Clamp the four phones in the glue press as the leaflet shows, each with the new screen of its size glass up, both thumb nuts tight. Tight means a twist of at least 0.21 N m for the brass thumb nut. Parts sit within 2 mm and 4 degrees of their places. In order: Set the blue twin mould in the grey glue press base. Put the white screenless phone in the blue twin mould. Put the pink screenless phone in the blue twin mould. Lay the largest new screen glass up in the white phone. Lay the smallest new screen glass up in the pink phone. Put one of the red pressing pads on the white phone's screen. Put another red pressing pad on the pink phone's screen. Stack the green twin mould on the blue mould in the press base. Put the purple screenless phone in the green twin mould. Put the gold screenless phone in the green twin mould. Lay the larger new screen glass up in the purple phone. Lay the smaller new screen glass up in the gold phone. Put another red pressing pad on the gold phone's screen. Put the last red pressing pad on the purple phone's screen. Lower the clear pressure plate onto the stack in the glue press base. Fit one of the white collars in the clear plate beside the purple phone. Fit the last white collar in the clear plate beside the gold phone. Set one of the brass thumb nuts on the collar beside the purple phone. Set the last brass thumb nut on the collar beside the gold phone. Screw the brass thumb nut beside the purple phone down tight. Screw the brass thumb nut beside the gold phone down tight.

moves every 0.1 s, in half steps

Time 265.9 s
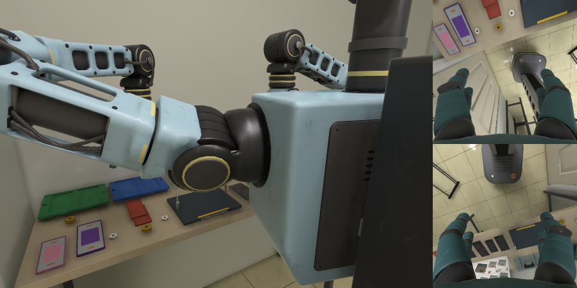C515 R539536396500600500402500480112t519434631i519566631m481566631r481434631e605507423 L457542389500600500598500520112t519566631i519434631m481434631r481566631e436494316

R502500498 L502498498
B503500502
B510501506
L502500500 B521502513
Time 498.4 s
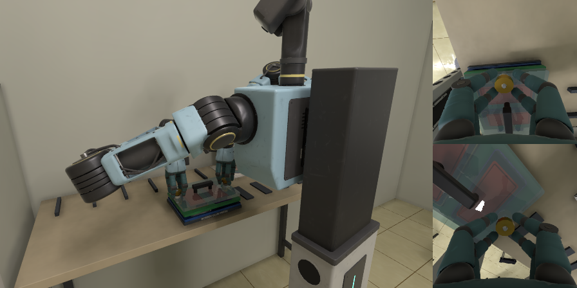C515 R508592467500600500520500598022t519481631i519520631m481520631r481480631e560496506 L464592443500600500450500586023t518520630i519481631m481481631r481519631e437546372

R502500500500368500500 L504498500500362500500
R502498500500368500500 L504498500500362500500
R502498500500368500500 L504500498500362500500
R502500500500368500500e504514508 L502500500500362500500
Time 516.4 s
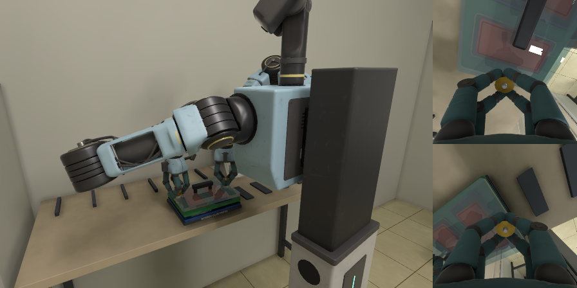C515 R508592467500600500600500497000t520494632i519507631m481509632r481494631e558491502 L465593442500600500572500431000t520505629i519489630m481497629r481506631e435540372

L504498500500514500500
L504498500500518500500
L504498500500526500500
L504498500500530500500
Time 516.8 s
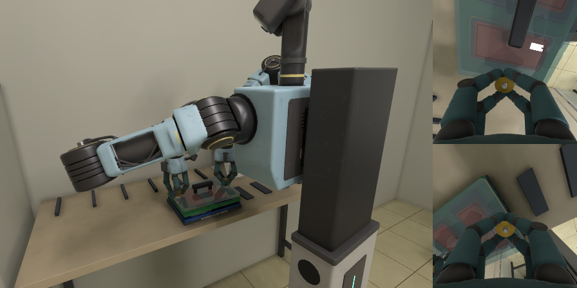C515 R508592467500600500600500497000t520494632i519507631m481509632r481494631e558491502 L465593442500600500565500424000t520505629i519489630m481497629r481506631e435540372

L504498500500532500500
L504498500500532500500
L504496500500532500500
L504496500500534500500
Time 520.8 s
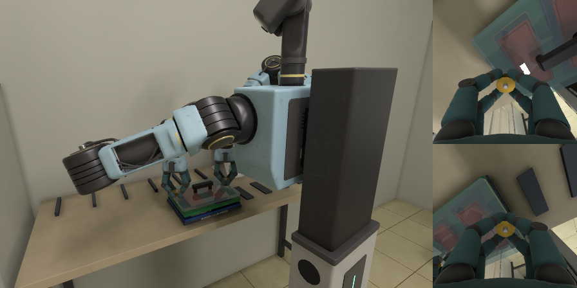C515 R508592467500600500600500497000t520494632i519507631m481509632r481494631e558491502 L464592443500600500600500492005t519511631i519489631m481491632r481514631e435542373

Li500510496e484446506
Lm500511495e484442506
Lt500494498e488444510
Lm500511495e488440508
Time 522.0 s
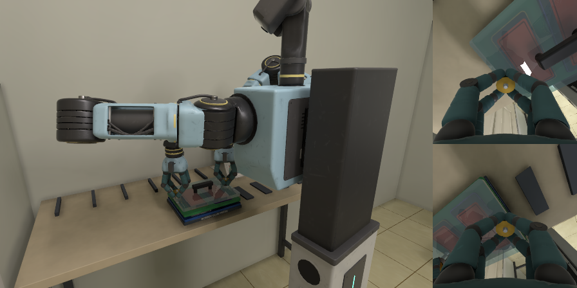C515 R508592467500600500600500492000t520493632i519506631m481510632r481494631e558491502 L464592443500600500599500486000t519508630i519492630m481493631r481511630e431517377

R504498500500538502500i501490496m501485493r501507497 L504496500500534500500
R504498500500542500500 L504496500500538500500
R504498500500496500500t499511495i500490495r500510495 L504498500500496500500
Rr500509495
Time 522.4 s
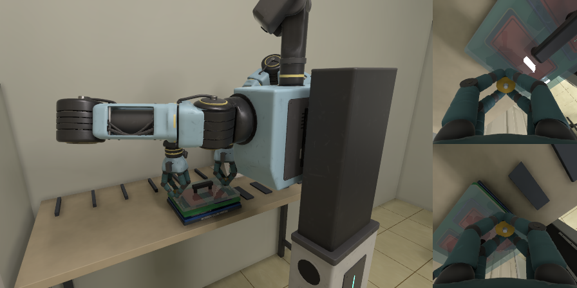C515 R508592467500600500597500475000t520493632i519504630m481511632r481496630e558490502 L464592443500600500595500470000t520507630i519492630m481494630r481510630e431518377

hold
Rt498510496
hold
hold
L504498500500504500500
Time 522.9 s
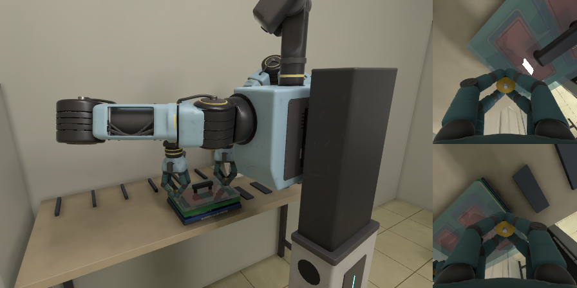C515 R508592467500600500599500486000t520494632i519505631m481510632r481495631e558491502 L464592443500600500598500479000t520507630i519493630m481494630r481509629e431518377

L504498500500508500500
L504498500500512500500
L504498500500516500500
L504498500500520502500
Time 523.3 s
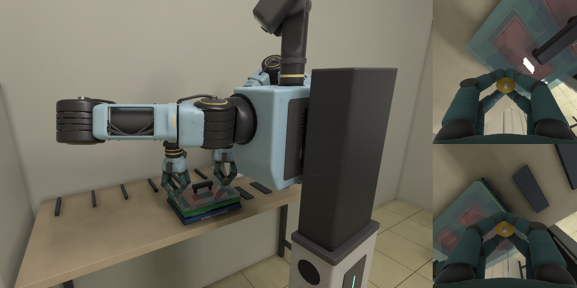C515 R508592467500600500599500486000t520494632i519505631m481510632r481495631e558491502 L464592443500600500596500473000t520507630i519493630m481494630r481510629e431518377

L504498500500522502500
L504498500500526500500
L504498500500530500500
L504498500500532500500
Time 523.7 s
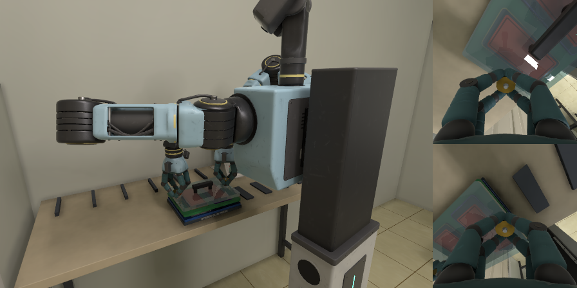C515 R508592467500600500599500486000t520494632i519505631m481510632r481495631e558491502 L464592443500600500591500460000t520505629i519492630m481496629r481510630e431518377

L504496500500534500500
L504496500500534500500
L504496500500532500500
L504496500500526500500
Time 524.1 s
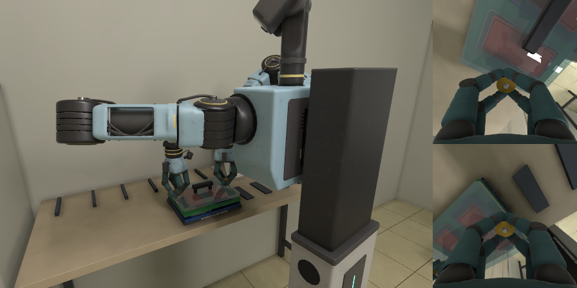C515 R508592467500600500599500486000t520494632i519505631m481510632r481495631e558491502 L464592443500600500582500443000t521503629i519491630m481498628r481512630e431518377

L504496500500520500500
R504498500500500500500 L504498500500500500500
hold
hold
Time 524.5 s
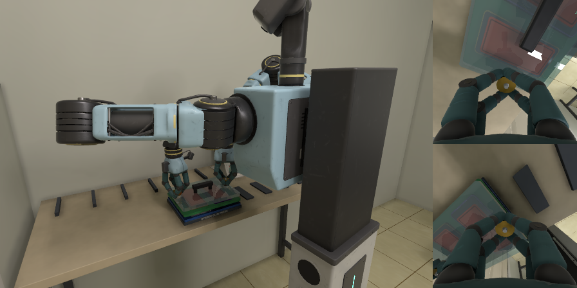C515 R508592467500600500599500487000t520494632i519506631m481509632r481495631e558491502 L464592443500600500580500441000t521504629i519490630m481499628r481512630e431518377

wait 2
Rt499510496 Lt499499499i500511496m500504498r500489496
Rt499505497i500494496m500490495r500506496 Lt499502500i500507497m500500499r500493497
Rt499492499i500507499m500503498r500493499 Lt499512502i500495500m500487502r500504500
Rt499482499i500519500m500516499r500480500 Lt498519503i500484501m500476503r500514501
Ri500523501m500518500r500478501 Lt498521503i500482501m500473503r500516501
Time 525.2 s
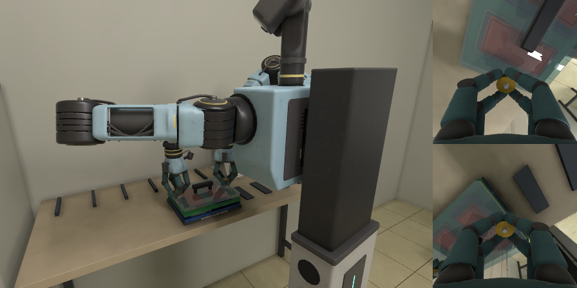C515 R508593467500600500599500487003t520487631i519507629m481513631r481492629e558491502 L464593442500600500581500441009t521511630i519486630m481495628r481515630e431518376

Rt499483500i500526502m500518500r500475502 Lt498521501i500483500m500471503r500514501
Rt499491500m500509500 Lt498510500i500492500m500485501r500507500
Ri500505500m500503500r500495500 Lt499503500m500495500
Rt499499500i500499500r500501500 Lm500501500
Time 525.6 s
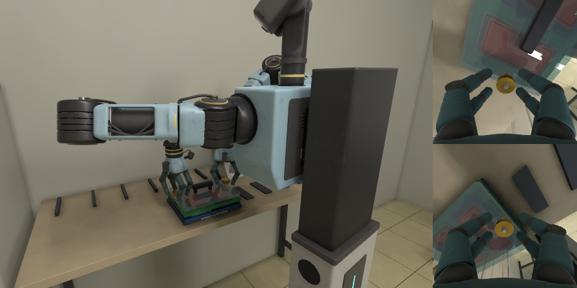C515 R508592467500600500599500486043t519472631i519531631m481529631r481469631e558491502 L465592443500600500580500440042t519529631i519472631m481470631r481528631e431518377

R502500498
hold
R502496500 L502496500
R502492500t500498500i500502500m500503500r500498500 L502492500t500502500i500498500m500498500r500503500
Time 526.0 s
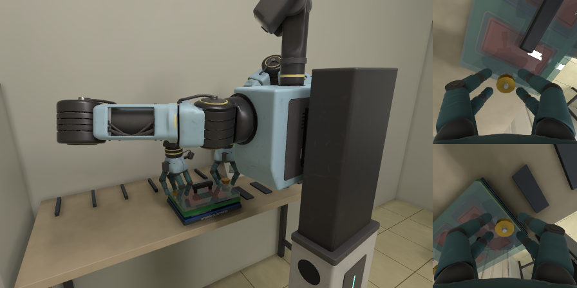C515 R508592467500600500599500486041t518472631i519528631m481528631r481472631e558491502 L464592443500600500580500440041t519528631i519471631m481471631r481528631e431518377

R504474500t500486500i500514500m500515500r500485500 L500474498t500514500i500486500m500486500r500514500
R506454502t500486500i500515500 L500452498t500515500r500515500
R519432521i500512500 L480432495i500488500r500512500
R539422541 L452422493
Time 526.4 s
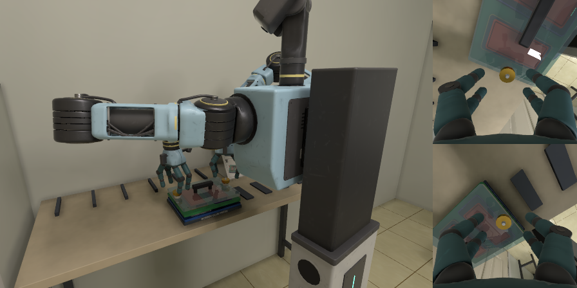C515 R509584469500600500599500486067t518458631i519542631m481542631r481458631e562488503 L462584442500600501580500440068t519543631i519459631m481459631r481542631e431516374

R558426566 L422424488
R570438580 L402434483
R568452578 L404448484m500499500
R558464566 L418460486
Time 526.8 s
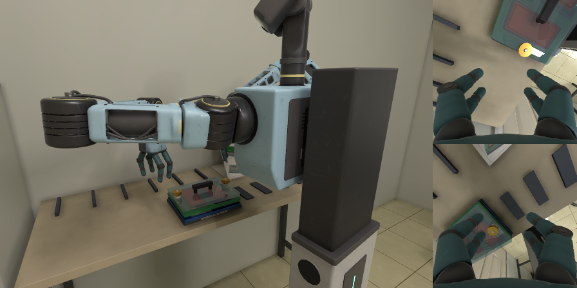C515 R520573482499600500599501486069t518458631i519543631m481543631r481457631e582484509 L446573440501600501580500440070t519543631i519457631m481458631r481543631e433515365

R541476543 L446476491
hold
L492496498
hold
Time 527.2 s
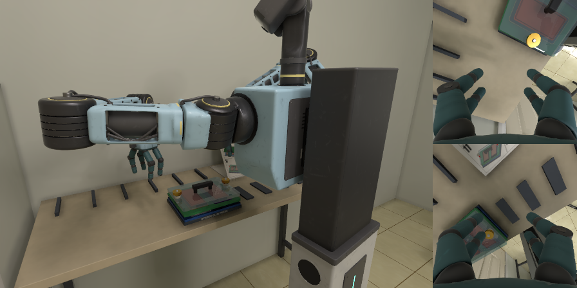C515 R524571486500600500599500486069t518458631i519543631m481543631r481457631e589484510 L441571439501600500580500440070t519543631i519457631m481457631r481543631e434515363

hold
hold
hold
hold
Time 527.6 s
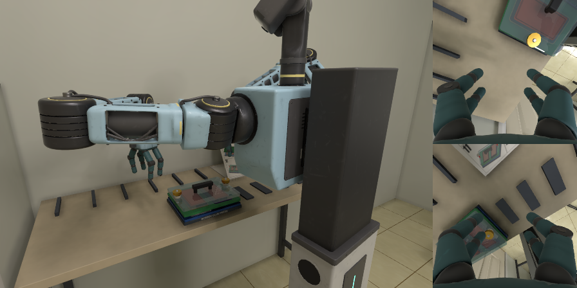C515 R524571486500600500599500486069t518458631i519543631m481543631r481457631e589484510 L441571439500600500580500440070t519543631i519457631m481457631r481543631e434515363

hold
hold
hold
hold
